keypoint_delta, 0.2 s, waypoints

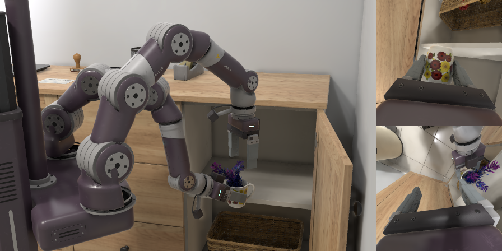R 143 513 1314, 0 100 0, -39 0 92, 94. L 133 687 1444, 74 45 49, -55 0 83, 66. Camera 1191, -1 30 95, 100 2 0

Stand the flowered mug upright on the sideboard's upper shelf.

R501500500500501500498500500 L506500527510501490499500497
